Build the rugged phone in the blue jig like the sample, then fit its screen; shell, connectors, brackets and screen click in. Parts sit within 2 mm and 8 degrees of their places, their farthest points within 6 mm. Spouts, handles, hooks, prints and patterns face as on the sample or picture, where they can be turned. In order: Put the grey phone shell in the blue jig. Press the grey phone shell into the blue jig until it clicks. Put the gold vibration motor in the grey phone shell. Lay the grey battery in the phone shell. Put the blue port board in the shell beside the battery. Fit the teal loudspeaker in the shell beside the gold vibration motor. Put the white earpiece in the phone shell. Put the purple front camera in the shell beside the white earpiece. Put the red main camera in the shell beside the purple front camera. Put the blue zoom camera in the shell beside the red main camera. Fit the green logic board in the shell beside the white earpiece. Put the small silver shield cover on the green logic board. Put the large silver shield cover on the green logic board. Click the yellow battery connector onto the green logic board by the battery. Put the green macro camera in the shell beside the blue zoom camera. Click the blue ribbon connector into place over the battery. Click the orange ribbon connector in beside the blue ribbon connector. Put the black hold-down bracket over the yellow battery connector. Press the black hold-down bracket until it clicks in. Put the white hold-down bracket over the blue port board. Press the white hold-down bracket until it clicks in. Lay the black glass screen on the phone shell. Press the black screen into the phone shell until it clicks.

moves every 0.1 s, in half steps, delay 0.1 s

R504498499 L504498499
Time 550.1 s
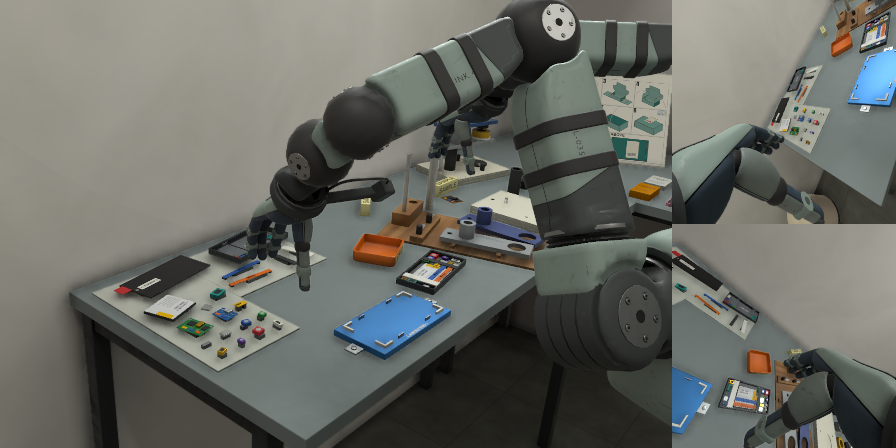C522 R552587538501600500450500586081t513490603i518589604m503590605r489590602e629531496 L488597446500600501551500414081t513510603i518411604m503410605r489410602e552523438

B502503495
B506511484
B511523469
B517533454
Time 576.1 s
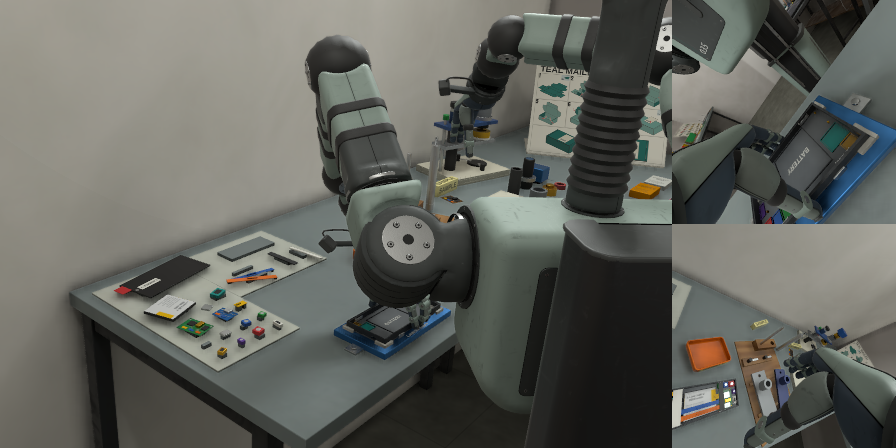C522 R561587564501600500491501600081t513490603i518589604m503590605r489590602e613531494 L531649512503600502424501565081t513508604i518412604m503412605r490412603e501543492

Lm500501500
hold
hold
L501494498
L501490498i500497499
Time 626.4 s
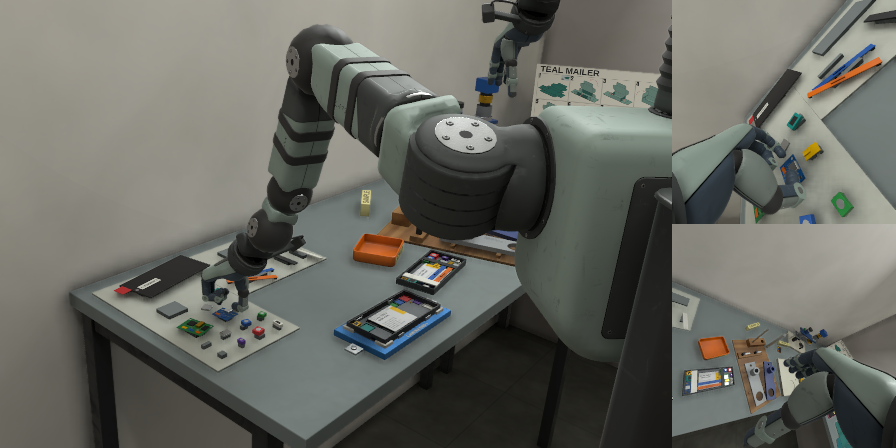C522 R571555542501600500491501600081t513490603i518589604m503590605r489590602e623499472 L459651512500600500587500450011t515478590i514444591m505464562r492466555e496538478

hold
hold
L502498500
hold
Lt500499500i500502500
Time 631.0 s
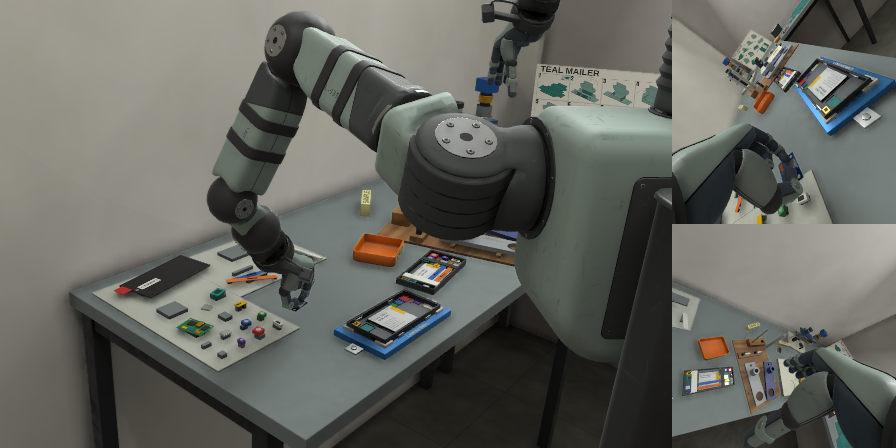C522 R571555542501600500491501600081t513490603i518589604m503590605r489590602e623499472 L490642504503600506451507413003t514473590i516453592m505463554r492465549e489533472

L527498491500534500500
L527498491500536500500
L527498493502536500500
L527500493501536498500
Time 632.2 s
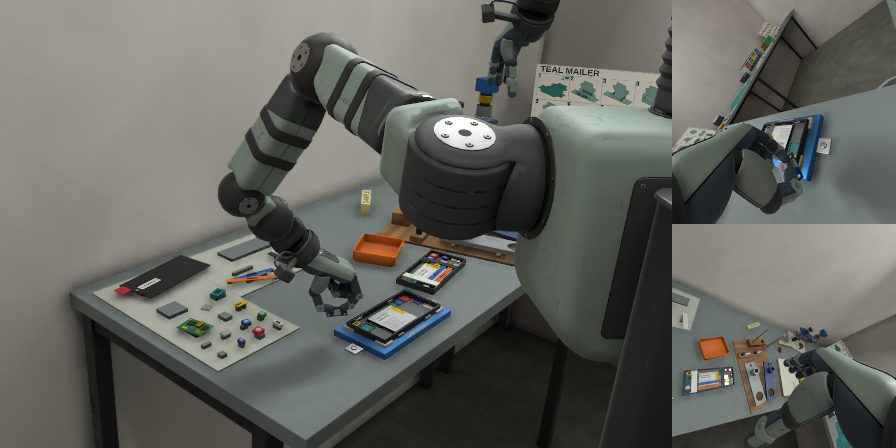C522 R571555542501600500491501600081t513490603i518589604m503590605r489590602e623499472 L507643500509600503403510478003t514473590i516453592m505463554r492465549e497540479

L527500491500536498500
L525500494500536500500
L527500493500536500500e510508506
L529500493500536498500
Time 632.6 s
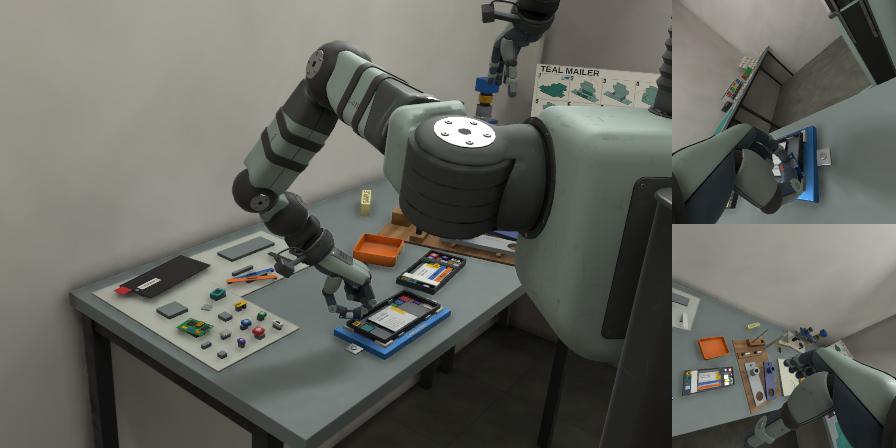C522 R571555542501600500491501600081t513490603i518589604m503590605r489590602e623499472 L513643499511599500401511506003t514473590i516453592m505463554r492465549e502543482

L527500493501536498500
L527502491500536500500
L527502493500534500500
L529502493500534498500
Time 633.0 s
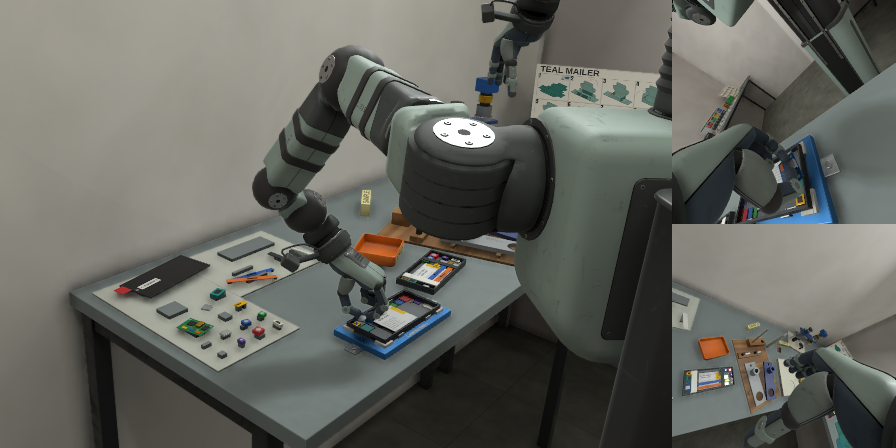C522 R571555542501600500491500600081t513490603i518589604m503590605r489590602e623499472 L518644497511599497406512533003t514473590i516453592m505463554r492465549e506544484

L529506493500536498500
L525510494500534500500e516516506
L517514494498522500500
L507516496500508500500t501495498r500499499
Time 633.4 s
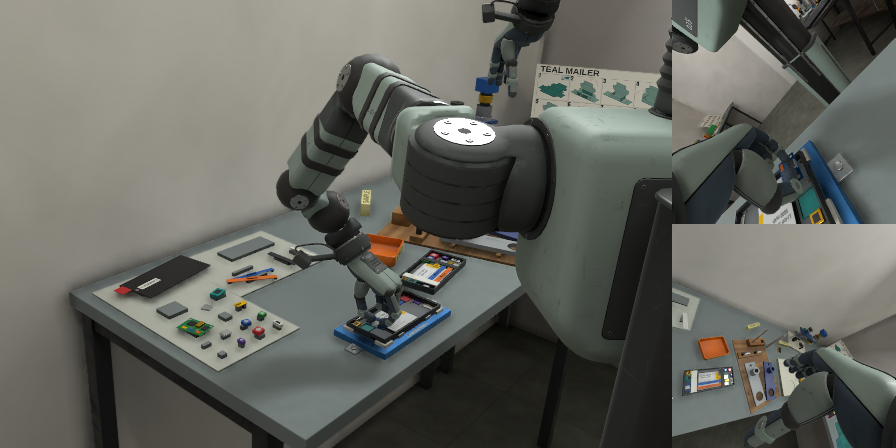C522 R571555542501600500491501600081t513490603i518589604m503590605r489590602e623499472 L524646496511599493418513555003t514473590i516453592m505463554r492465549e512547486

L503510497
hold
hold
hold
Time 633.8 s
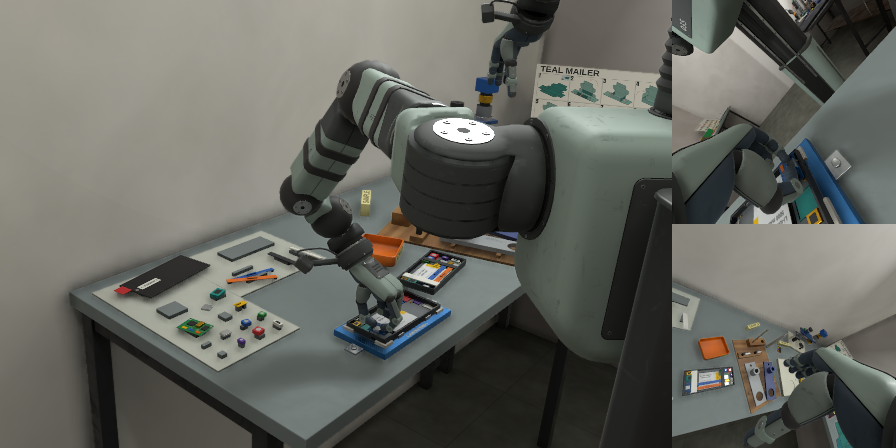C522 R570555542501600500491501600081t513490603i518589604m503590605r489590602e623499472 L524648496511599493419513557003t515473591i516453592m505463554r492464548e513549486

L502502500497502505500
L500506502494504508500
L502508501
L502508500
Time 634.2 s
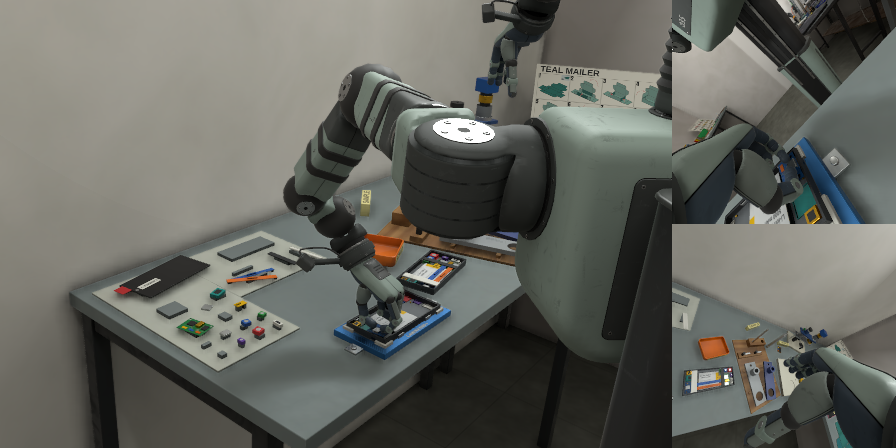C522 R571555542501600500491500600081t513490603i518589604m503590605r489590602e623499472 L524649497508599490419512558003t515473591i516453592m505463554r492464548e513551486

L503506495
L503504495
hold
L501500498
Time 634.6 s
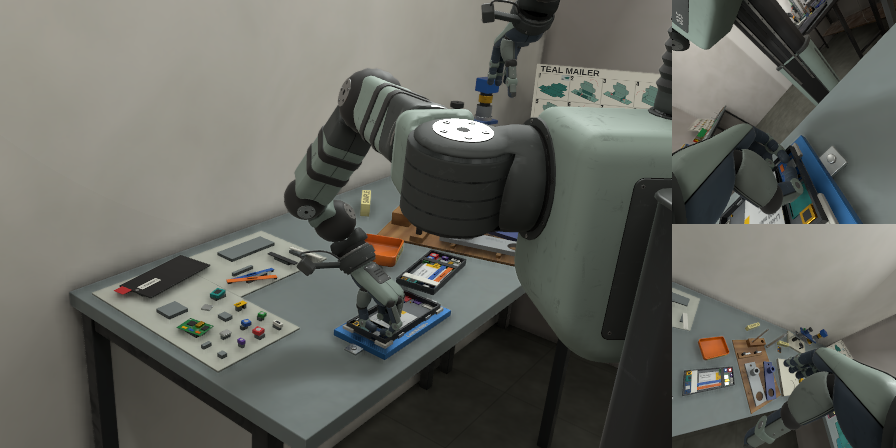C522 R571555542501600500491501600081t513490603i518589604m503590605r489590602e623499472 L524651496508599490419512558003t515473591i516453592m505463554r492464548e513552486

hold
hold
Lt501497499i501503498
Lt500499499i500501499
Lt500501500i500499500
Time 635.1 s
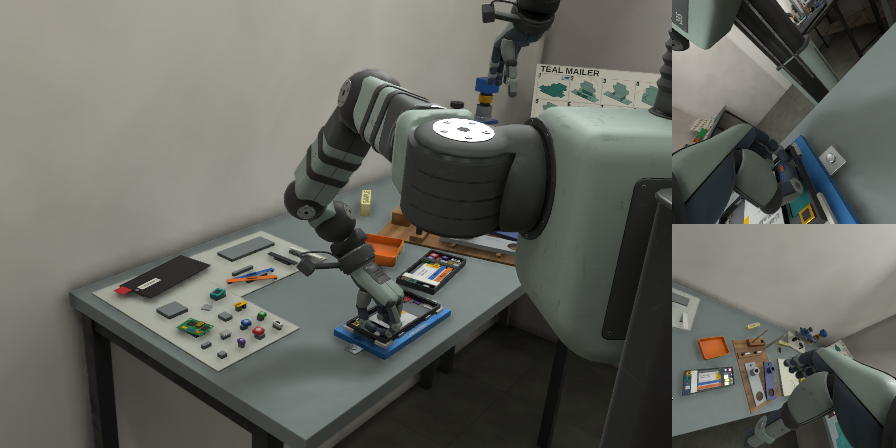C522 R571555542501600500491501600081t513490603i518589604m503590605r489590602e623499472 L524651496508599490419512558003t515473591i516453592m505463554r492464548e513552486

hold
Lt500502500i500498500
L503498497t500502500i500498500
Lt500503500i499495500m500500502r500501502
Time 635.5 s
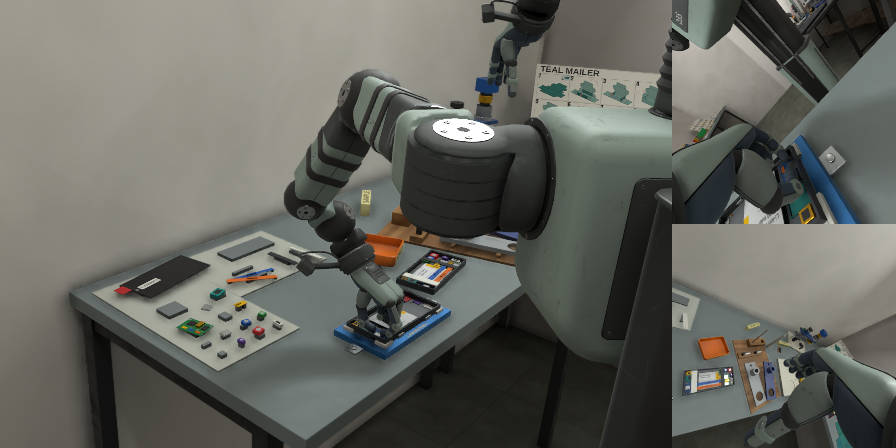C522 R571555542501600500491501600081t513490603i518589604m503590605r489590602e623499472 L524651496508599490419512558004t515474590i516452592m505463554r492464548e513552486

Lt500501500i499495500m500501504r500501503
Lt500499500i499495500
L503496497
L503494497
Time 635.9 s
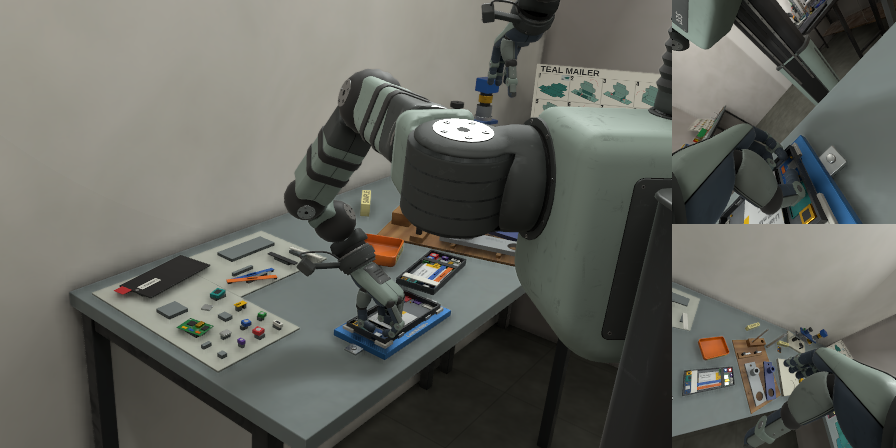C522 R571555542501600500491501600081t513490603i518589604m503590605r489590602e623499472 L524651496508599490419512558008t515476590i515448591m505464557r492465550e513552486

L501492498r500500501
L501490498i500501500m500500502r500501502
L501492498t500499500m500500503r500501503
Lm500500503r500501503
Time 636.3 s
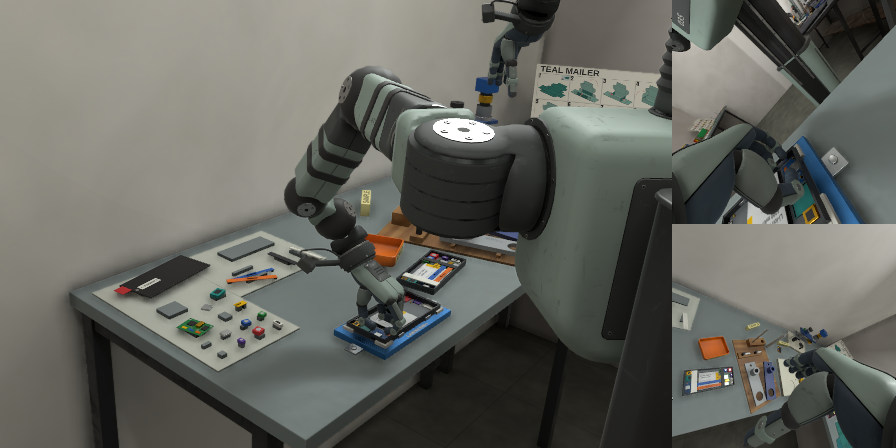C522 R571555542501600500491501600081t513490603i518589604m503590605r489590602e623499472 L524649497508599490419512558008t515475590i515446592m505464558r492465552e513551486

Lm500500503
Lr500500502
L501496498t500503500i500498500
L496488499500494500500t499506500i499494500
L484478504500486502500t499510502i499491500
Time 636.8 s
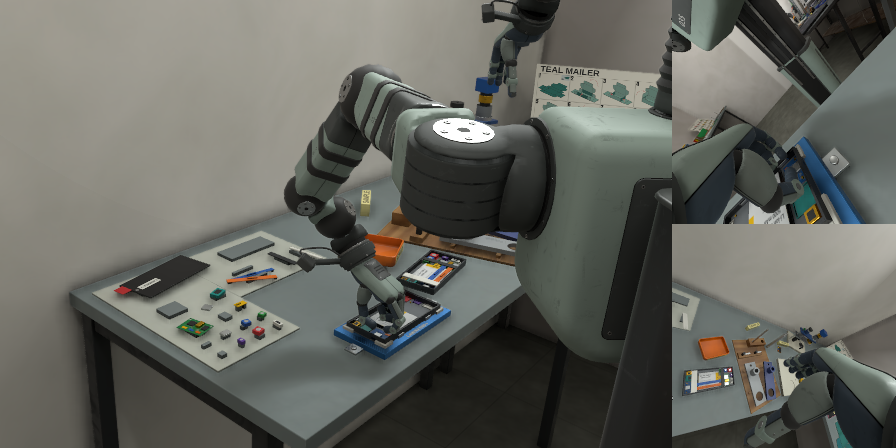C522 R571555542501600500491501600081t513490603i518589604m503590605r489590602e623499472 L524649497508599490419512558007t515475590i515446592m505464562r492466555e513551486

L470478512500476502500t499508500
L459486516502468501500
L453490518502464501500
L453492518502464501500
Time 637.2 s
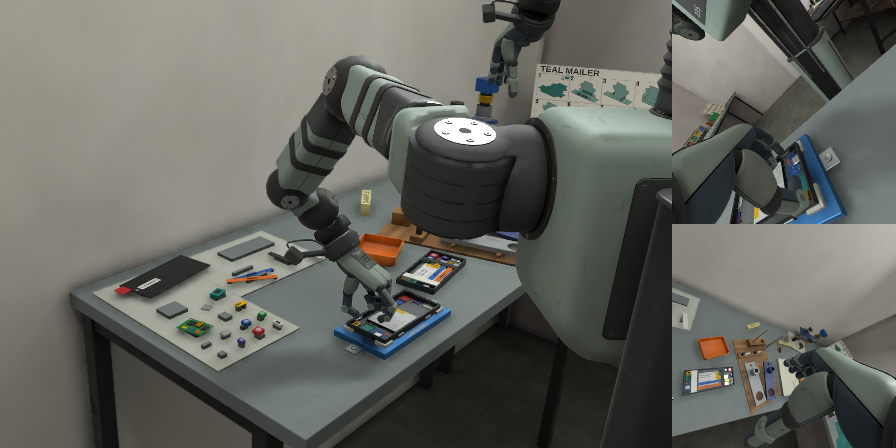C522 R571555542501600500491501600081t513490603i518589604m503590605r489590602e623499472 L518645499508599492410511543021t514484591i514438592m505464562r492466556e506548484

L455492517502464501500
L455492517500464502500
L455494517501462504500
L455494517501462504500
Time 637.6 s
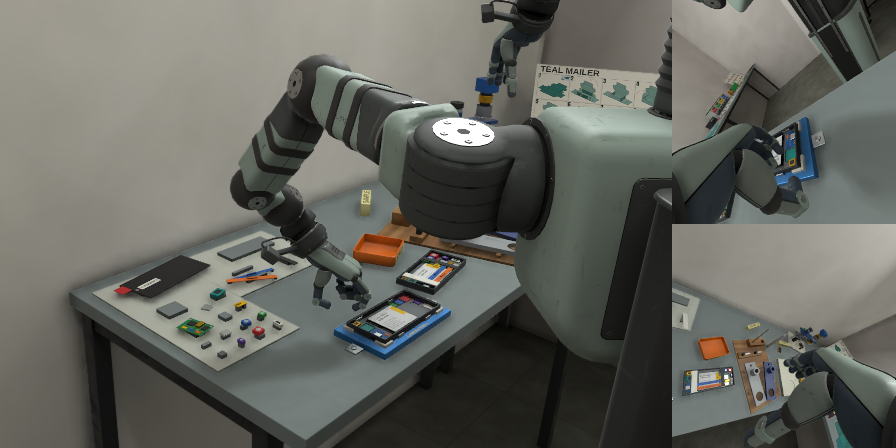C522 R571555542501600500491501600081t513490603i518589604m503590605r489590602e623499472 L507644504509599495402510517021t514484590i514437592m505464562r492466556e495547479

L455494517500464502500
L455496517502464501500
L455496517501464504500
L455494519501464504500
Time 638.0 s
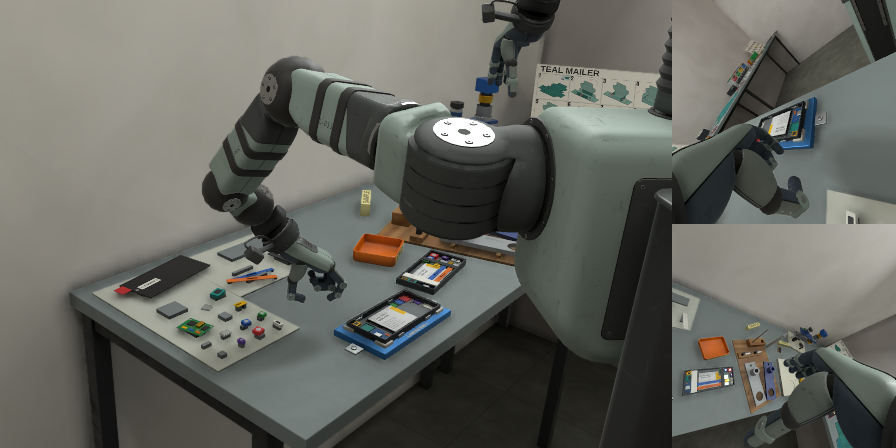C522 R571555542501600500491501600081t513490603i518589604m503590605r489590602e623499472 L496643509508600498401508488021t514484590i514437592m505464562r492466556e487547474

L455496519500464502500
L455498517500462502500
L455498517501462504500
L455498517501464504500
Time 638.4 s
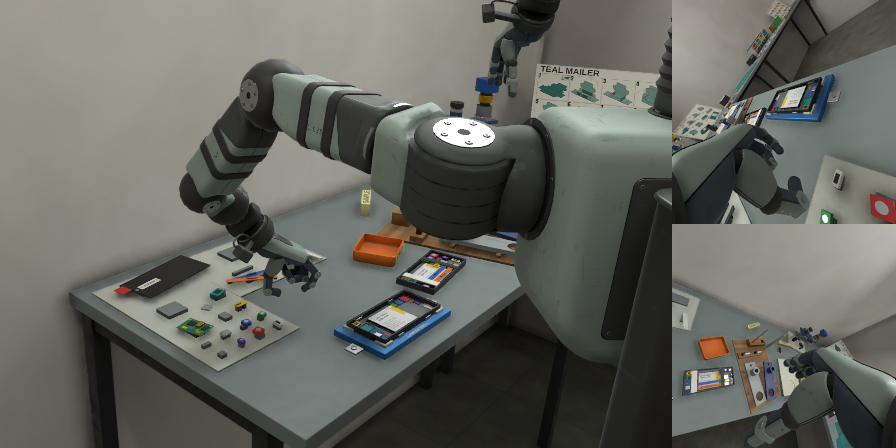C522 R571555542501600500491501600081t513490603i518589604m503590605r489590602e623499472 L485643514506600500408506460021t514484590i514437592m505464562r492466556e481548469

L455500517500464502500
L455500519499464502500
L455500517499464502500
L455500519500464502500
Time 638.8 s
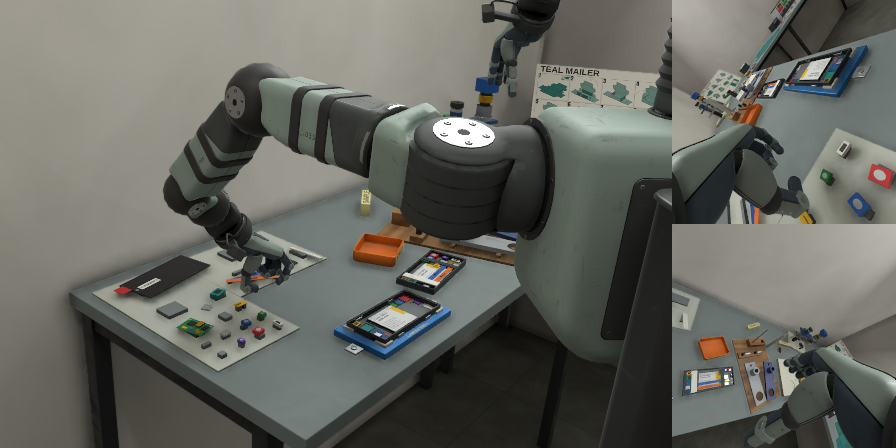C522 R571555542501600500491501600081t513490603i518589604m503590605r489590602e623499472 L475643518504600501423504436021t514484590i514437592m505464562r492466556e478549465

L455502517500464502500
L455502519499464502500
L455502519499462502500
L457506519499464502500
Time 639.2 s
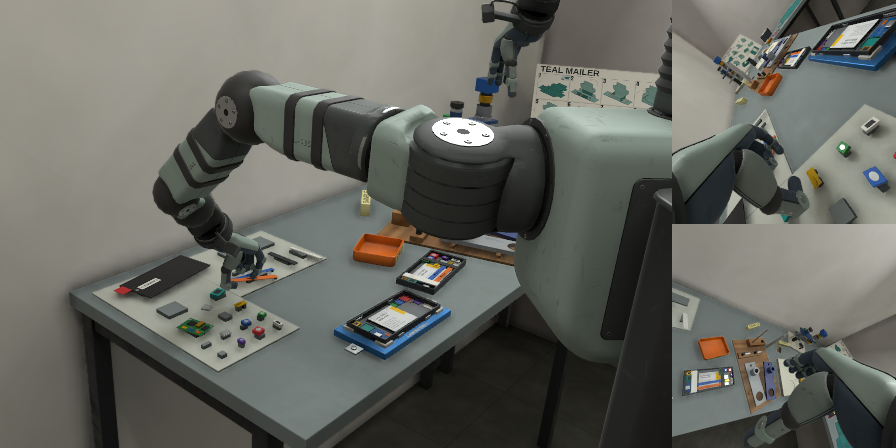C522 R571555542501600500491501600081t513490603i518589604m503590605r489590602e623499472 L464644523503600501443502418021t514484590i514437592m505464562r492466556e475551463

L459512516499466502500
L466518513500472502500
L481522507500484502500
L496520499
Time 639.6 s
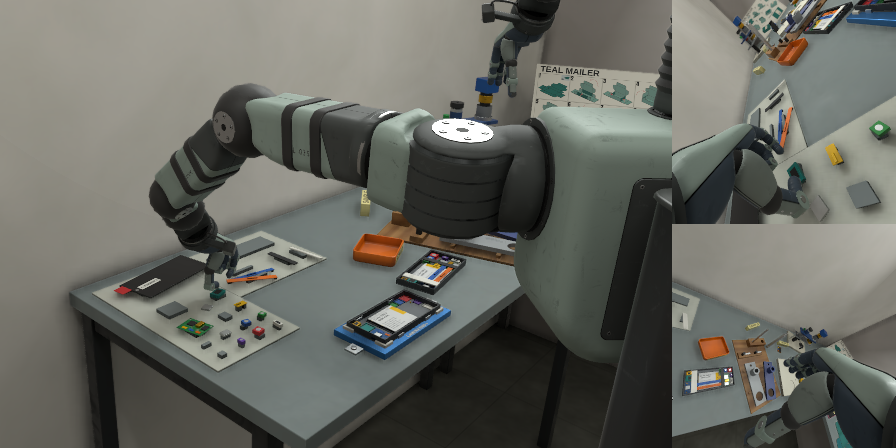C522 R571555542501600500491501600081t513490603i518589604m503590605r489590602e623499472 L454648527501600500466500406021t514484590i514437592m505464562r492466556e475556462

L503512497
hold
L503496497
hold
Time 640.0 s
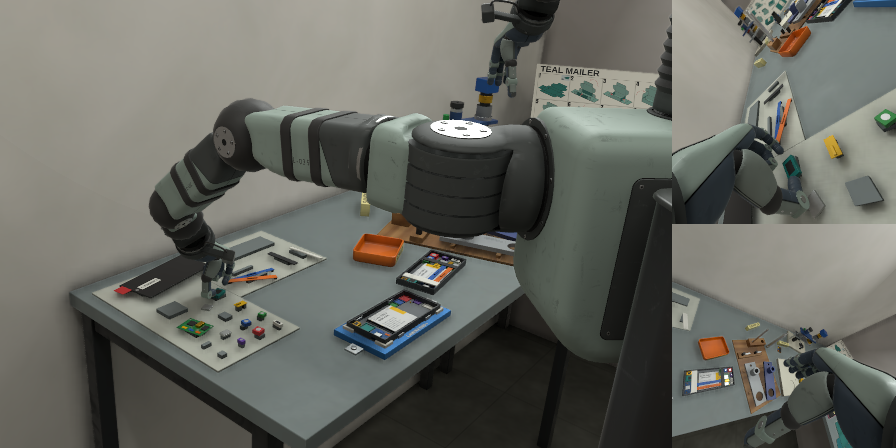C522 R571555542501600500491501600081t513490603i518589604m503590605r489590602e623499472 L453651528501600500468500405021t514484590i514437592m505464562r492466556e475559462

hold
hold
hold
L505496497
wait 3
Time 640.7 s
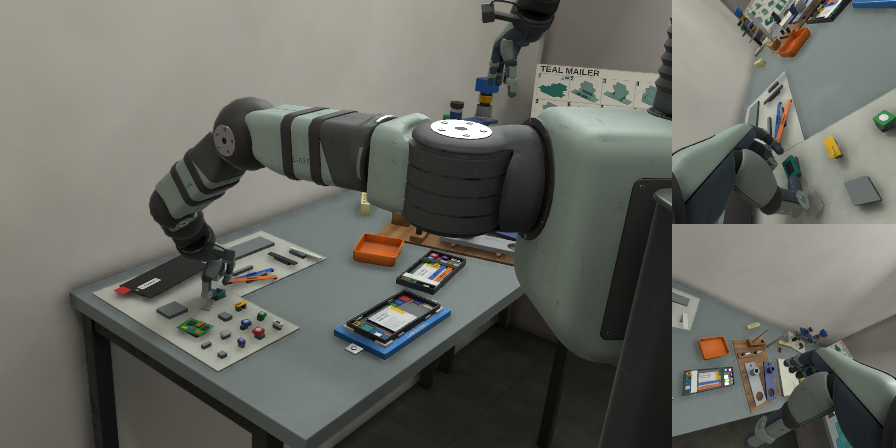C522 R571555542501600500491501600081t513490603i518589604m503590605r489590602e623499472 L454651528501600500468500405021t514484590i514437592m505464562r492466556e475559462

L502504500t500497500i500504500
L502508500500498502500t500495500i500505500
L503506497i500505500
Li501505500
